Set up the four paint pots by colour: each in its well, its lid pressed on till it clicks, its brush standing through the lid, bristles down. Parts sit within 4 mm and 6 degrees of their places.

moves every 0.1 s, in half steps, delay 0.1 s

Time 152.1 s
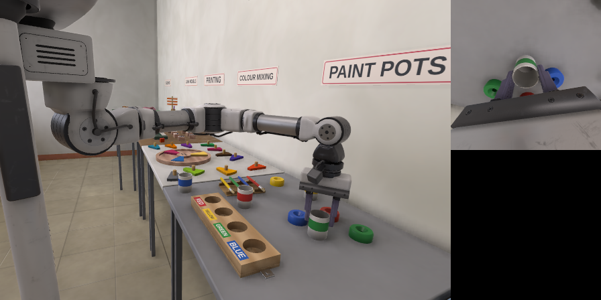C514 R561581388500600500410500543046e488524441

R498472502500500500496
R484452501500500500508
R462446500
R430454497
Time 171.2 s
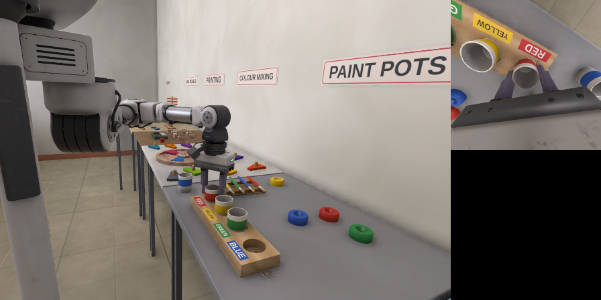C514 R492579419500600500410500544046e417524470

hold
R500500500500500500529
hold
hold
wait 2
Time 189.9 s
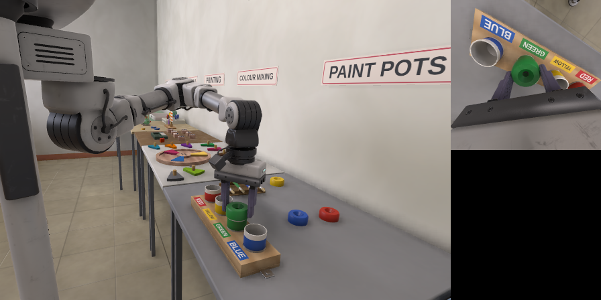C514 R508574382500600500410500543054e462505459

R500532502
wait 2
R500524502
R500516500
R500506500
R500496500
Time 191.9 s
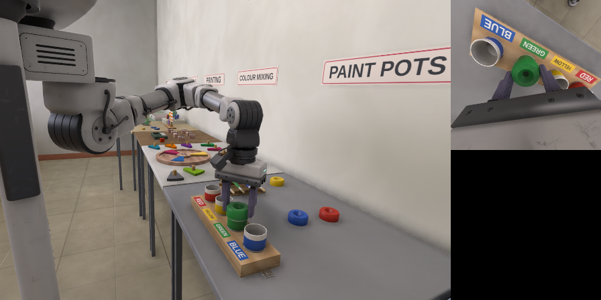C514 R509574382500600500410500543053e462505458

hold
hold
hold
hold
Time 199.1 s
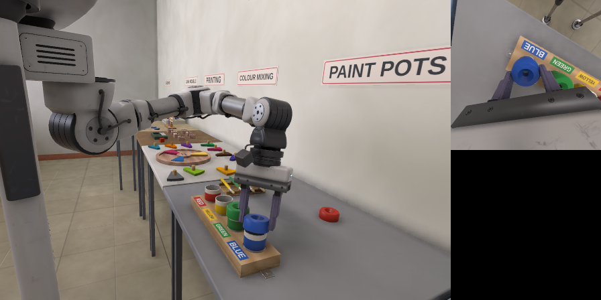C514 R517572364492598483410500543054e475511451

R497504495502500498500
R498506498507500497500
R498506498511500496500
R500504498513500494500
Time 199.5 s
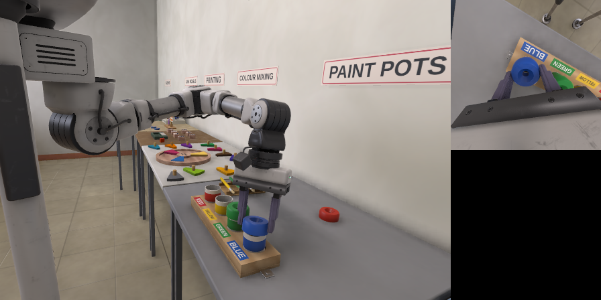C514 R517572363493599485410500543054e477509450

R500504500515500492500
R502504502513500492500
R501504504513500494500
R501502504511500496500
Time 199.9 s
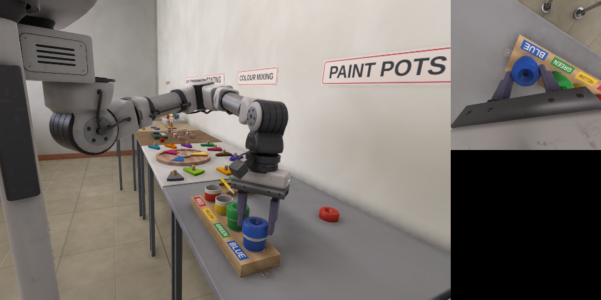C514 R517573364498600495410500543054e479505447

R502500502509500497500
hold
R500500500
hold
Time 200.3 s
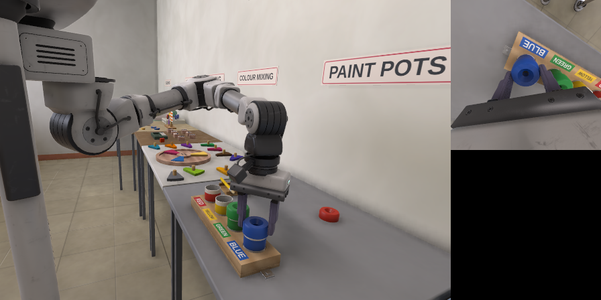C514 R517573364500600500410500543054e480503445

hold
R500506500
R500512500
R500516500
R500520500
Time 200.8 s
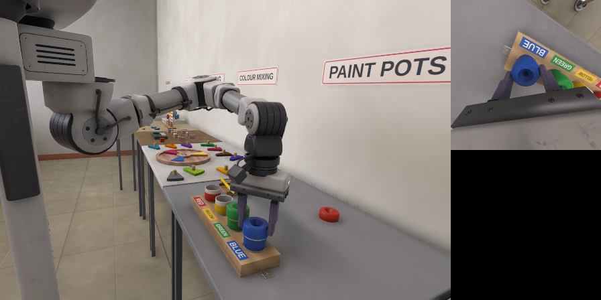C514 R517574364500600500410500543054e481504445

R500526500
R500530500
hold
hold
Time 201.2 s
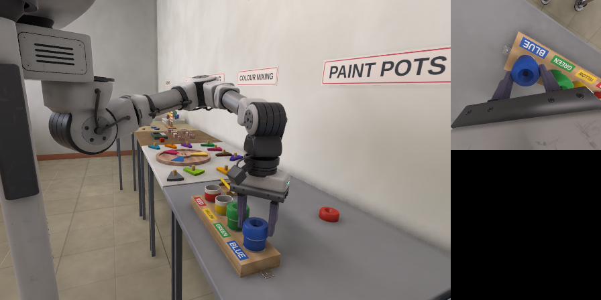C514 R517574364500600500410500543054e481504445

R500524500
R500516500
R500506500
R500496500
R500488500
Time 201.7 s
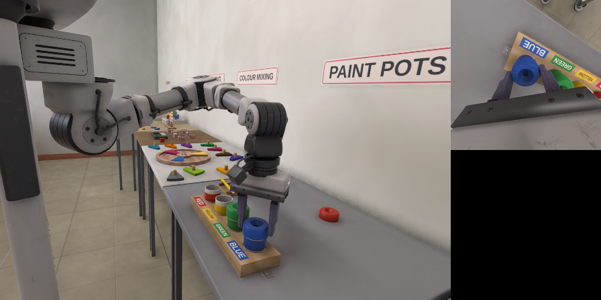C514 R517574364500600500410500543054e481504445

R500482500
hold
hold
hold
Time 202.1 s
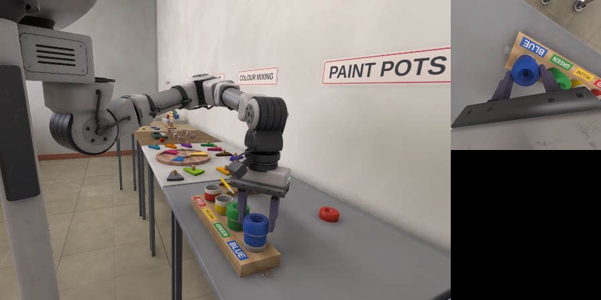C514 R517571364500600500410500543054e480502445

R500504502500500500490
R500510502
R500514502
R500512500
hold
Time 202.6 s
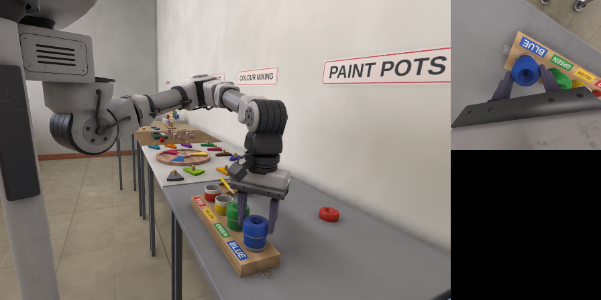C514 R517573364500600500410500543053e480503446

R500502500500500500528
R500502500
hold
hold
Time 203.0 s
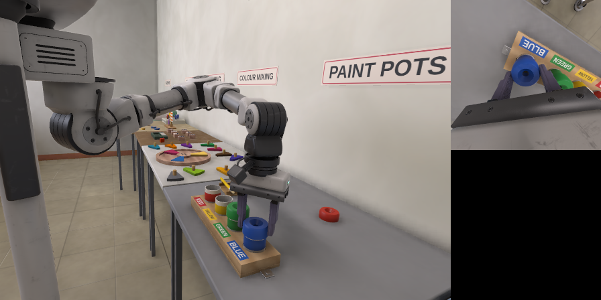C514 R517574364500600500410500543068e480504445

hold
hold
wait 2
R500488500
R502474502
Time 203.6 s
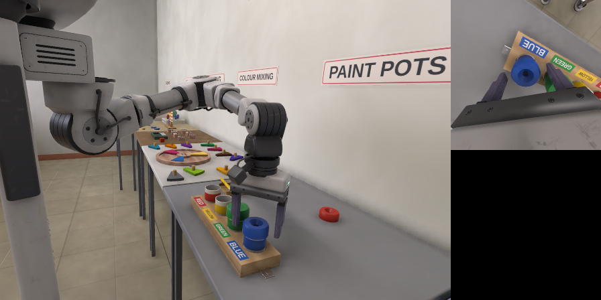C514 R517574364500600500410500543081e480504445

R511458508
R525452520500500500503
R550468541
R573494559
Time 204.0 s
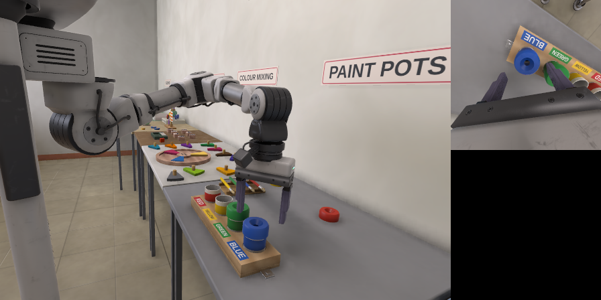C514 R522565368500600500410500543081e478500446

R586512567
R588516567
R586516567500500498500
R586516569
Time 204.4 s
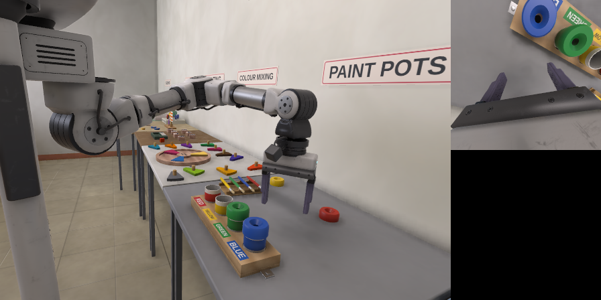C514 R539568382499600500410500543084e478505448

R588516569
R588516569
R588518569
R586516567
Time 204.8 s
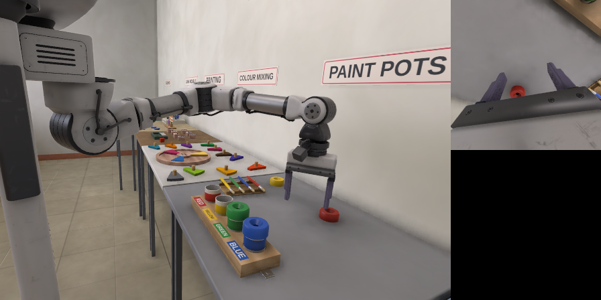C514 R557571396499600500410500543084e482509446

R586518567
R585520565
R574524557
R560528544
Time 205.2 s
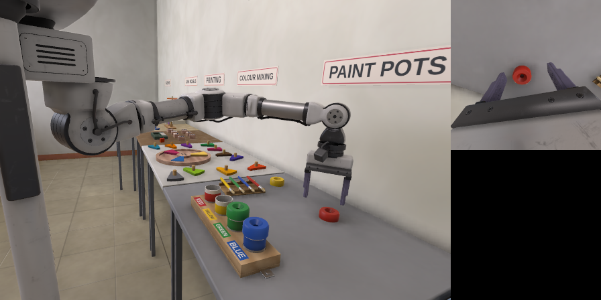C514 R573575409499600500410499543084e489514440

R538528529
R520526513
R507516505
hold
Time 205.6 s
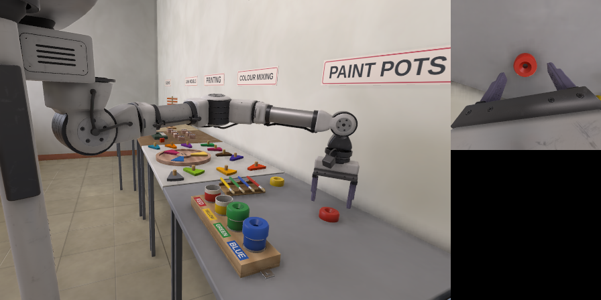C514 R578580413500600500410500543084e492517437

hold
hold
R500510500
R502520500
R502532500
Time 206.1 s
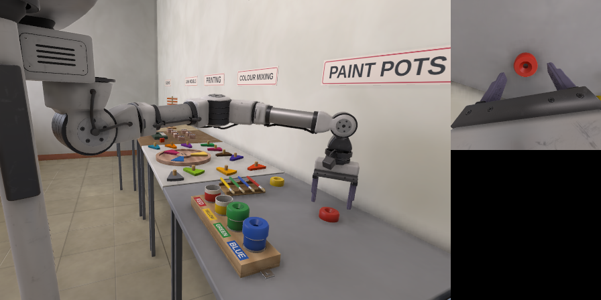C514 R578581413500600500410500543084e492518437

R502538500
R500536500
R500526500
R500514500
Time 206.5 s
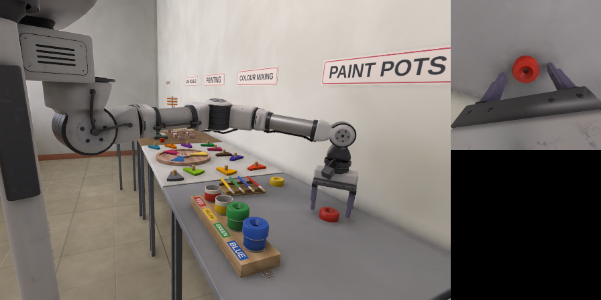C514 R579588413500600500410500543084e492521437

hold
hold
R498500500500500500465
hold
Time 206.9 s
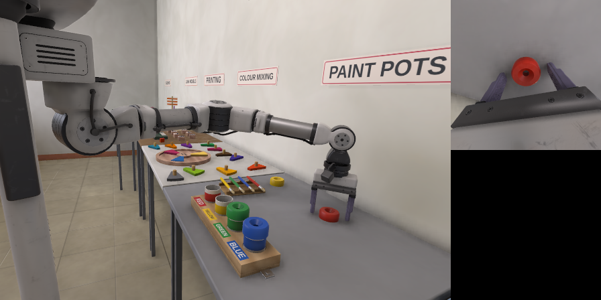C514 R578589413500600500410500543084e492522437

R500500500
hold
hold
hold
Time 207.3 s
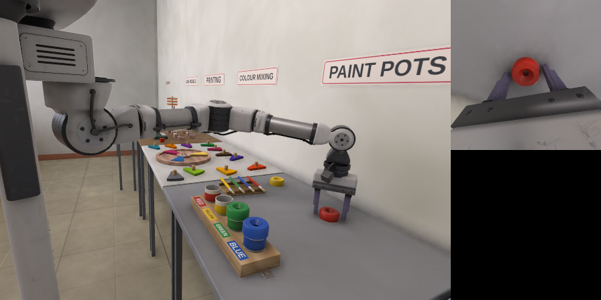C514 R578589413500600500410500543055e492522437

hold
hold
R500500500500500500495
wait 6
R500486500500500500504
R496470499498500500500
R484450501496500501500
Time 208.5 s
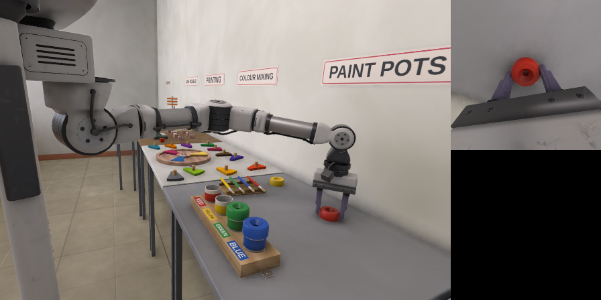C514 R579588413500600500410500543054e492521437

R463444504
R432450509495500503500
R403468512493500503500
R388478516493500505500
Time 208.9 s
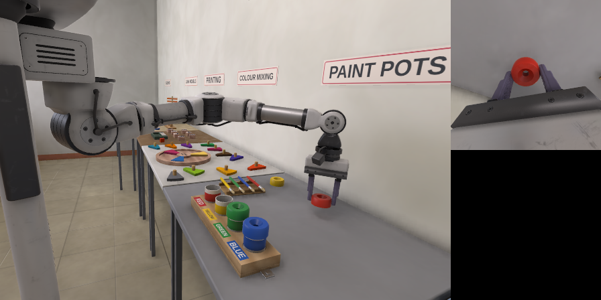C514 R566577414499600497410501543054e482515447

R382482515493500505500
R382482515493500505500
R382482517493500505500
R384482517493500505500
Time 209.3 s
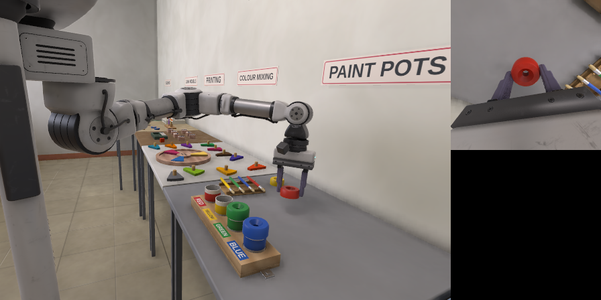C514 R543574417497600492410500543054e463512459

R384482515493500505500
R382482515493500505500
R382482515491500505500
R384482515
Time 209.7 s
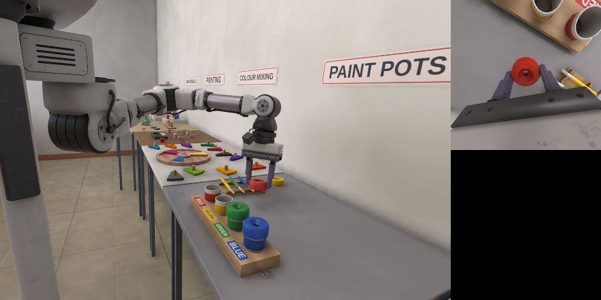C514 R520570420495599488410500543054e442511467

R386484516493500503500
R396488515493502505500
R411494512
R438502508495500503500
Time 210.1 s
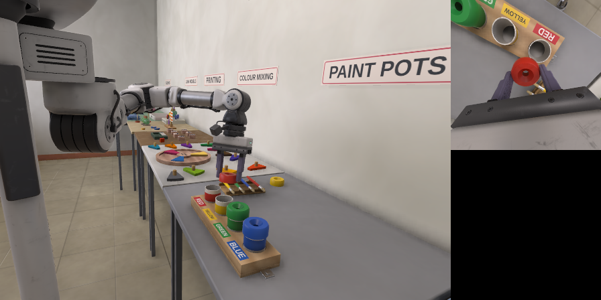C514 R499567423493598484410500543054e421511469

R461506504
R481506503
hold
hold
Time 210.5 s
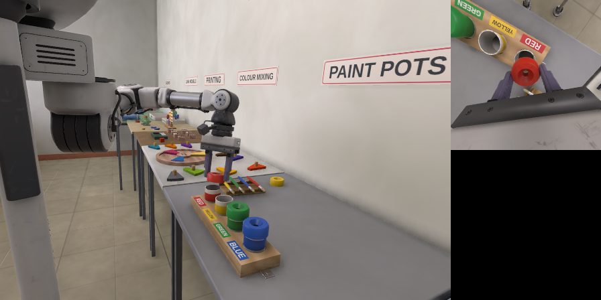C514 R494568423492598483410500543054e415512469

hold
R497508493
R494514489
R492516485
R494512487
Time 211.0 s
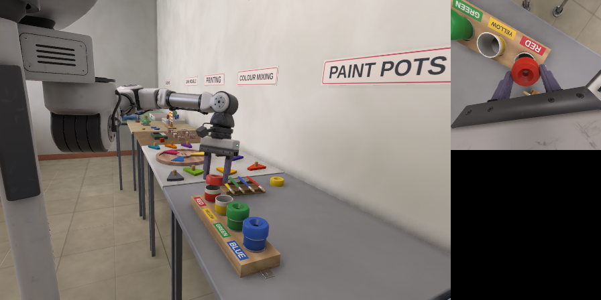C514 R493570422492598483410500543054e415513469

R496508489
R495506491
R495504493
R497504493
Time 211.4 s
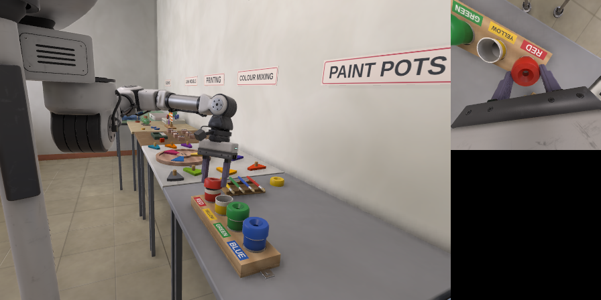C514 R492572420492598483410500543054e415513469

R499504496502500498500
R499504496505500497500
R498504498509500495500
R500506500513500494500
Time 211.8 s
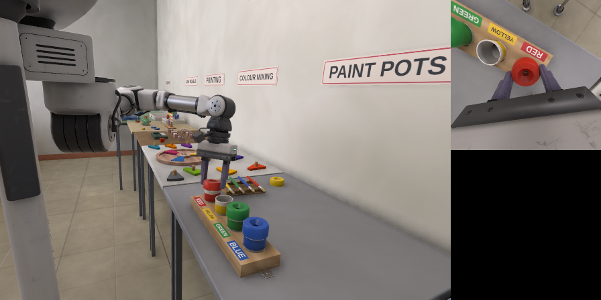C514 R491572419494599486410501543054e415513469

R500506502515500494500
R500504502515500492500
R502504502513500494500
R502502502513500496500
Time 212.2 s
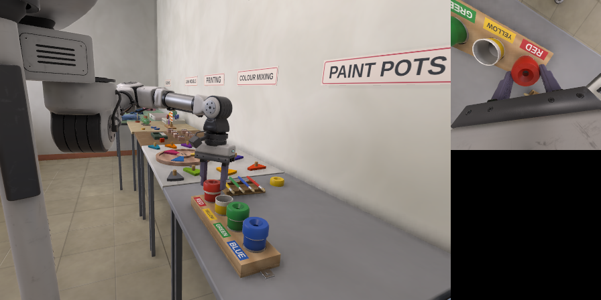C514 R492573419499600496410500543054e415510468

hold
R500500500502500498500
hold
hold
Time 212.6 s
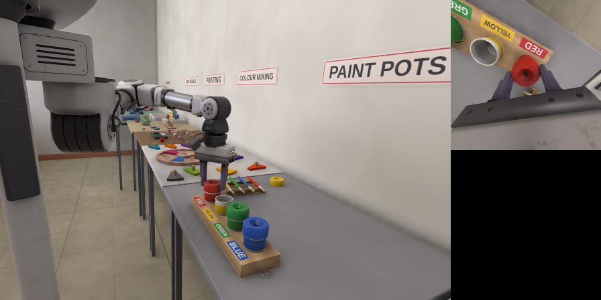C514 R492573420500600500410500543054e416508468

hold
R500506502
R500512502
R500518502
R500524500
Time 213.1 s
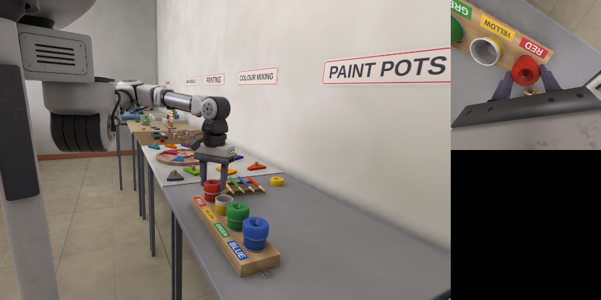C514 R492574420500600500410500543054e416509468

R500528500
R500532502
hold
hold
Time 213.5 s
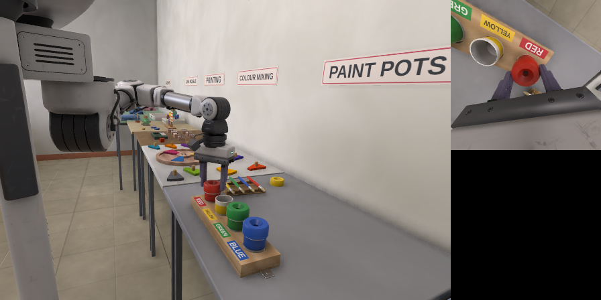C514 R492574419500600500410501543054e416509468

R500524502
R500516502
R500506500
R500496500
R500488500
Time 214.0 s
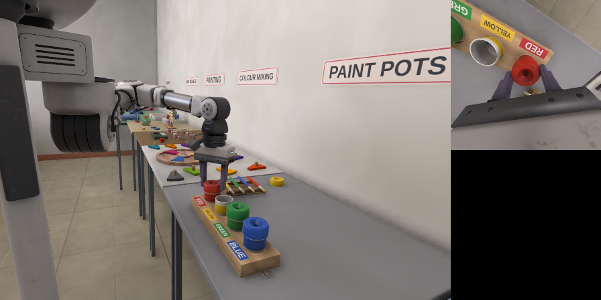C514 R492574420500600500410500543054e416509468

R500482500
hold
R500496500
hold
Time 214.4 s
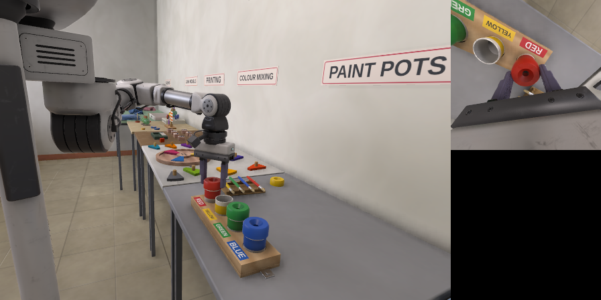C514 R492571420500600500410500543054e416507468

hold
R500504500500500500490
R502510500
R502514500
R502512500
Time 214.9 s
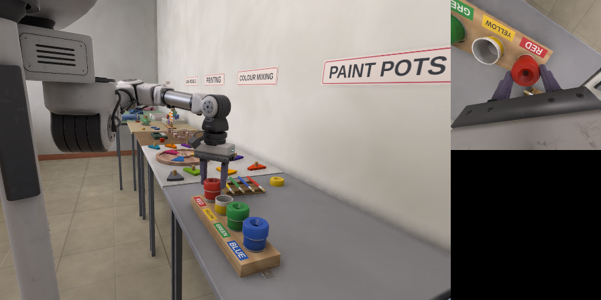C514 R492573420500600500410500543054e416508468

hold
R500502500502500500528
hold
hold
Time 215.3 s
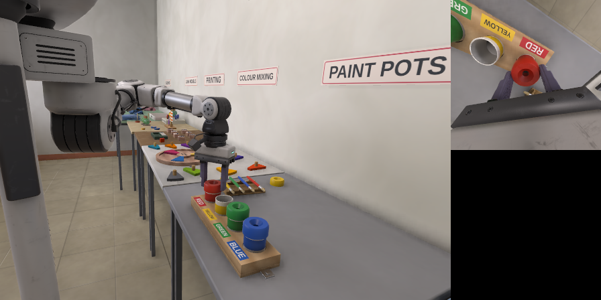C514 R492574420500600500410500543054e417508468

hold
hold
hold
hold
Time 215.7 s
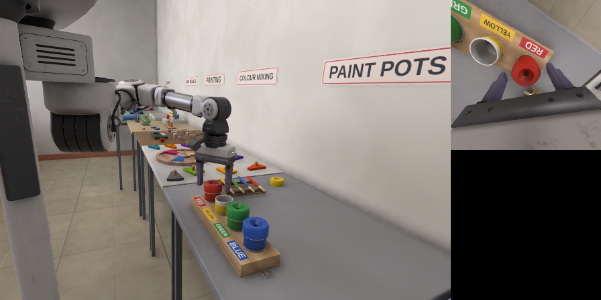C514 R492574420500600500410500543082e417508468

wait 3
R502488500
R506476503500500500503
R523476520
R542484539
